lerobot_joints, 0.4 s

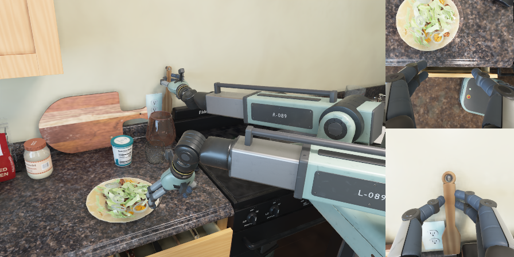R joints 58 79 146 59 25 34, 387 -882 281, 18 -98 4, -98 -18 -3, 17, tips 0 -17 145, 12 17 146, -12 16 147. L joints -37 86 114 17 -67 43, 501 -256 132, 11 -42 -90, -98 -17 -4, 85, tips 0 52 145, 12 -51 147, -12 -50 146. Torso joints 715. Camera 640 440 707, -24 -86 -45, -97 25 5
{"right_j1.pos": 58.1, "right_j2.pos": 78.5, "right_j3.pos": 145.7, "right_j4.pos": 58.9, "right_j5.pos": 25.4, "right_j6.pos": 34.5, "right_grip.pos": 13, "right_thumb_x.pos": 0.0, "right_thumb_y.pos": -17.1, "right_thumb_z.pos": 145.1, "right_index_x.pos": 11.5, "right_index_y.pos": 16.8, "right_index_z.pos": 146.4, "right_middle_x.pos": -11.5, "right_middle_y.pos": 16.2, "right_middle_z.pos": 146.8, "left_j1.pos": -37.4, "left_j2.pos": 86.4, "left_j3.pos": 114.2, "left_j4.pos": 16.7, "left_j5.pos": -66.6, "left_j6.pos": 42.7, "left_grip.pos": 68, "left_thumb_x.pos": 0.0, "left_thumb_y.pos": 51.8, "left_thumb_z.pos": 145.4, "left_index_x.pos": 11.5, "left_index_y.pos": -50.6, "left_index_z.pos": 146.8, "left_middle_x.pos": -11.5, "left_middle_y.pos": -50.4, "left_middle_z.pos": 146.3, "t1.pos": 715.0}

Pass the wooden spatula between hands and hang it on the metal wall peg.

{"right_j1.pos": 58.5, "right_j2.pos": 78.5, "right_j3.pos": 153.7, "right_j4.pos": 60.6, "right_j5.pos": 24.4, "right_j6.pos": 31.8, "right_grip.pos": 1, "right_thumb_x.pos": 0.0, "right_thumb_y.pos": -1.5, "right_thumb_z.pos": 138.4, "right_index_x.pos": 11.5, "right_index_y.pos": 4.9, "right_index_z.pos": 142.4, "right_middle_x.pos": -11.5, "right_middle_y.pos": 1.5, "right_middle_z.pos": 141.0, "left_j1.pos": -37.4, "left_j2.pos": 86.4, "left_j3.pos": 114.2, "left_j4.pos": 16.7, "left_j5.pos": -66.6, "left_j6.pos": 42.7, "left_grip.pos": 68, "left_thumb_x.pos": 0.0, "left_thumb_y.pos": 52.0, "left_thumb_z.pos": 145.3, "left_index_x.pos": 11.5, "left_index_y.pos": -51.0, "left_index_z.pos": 146.8, "left_middle_x.pos": -11.5, "left_middle_y.pos": -50.8, "left_middle_z.pos": 146.3, "t1.pos": 715.0}
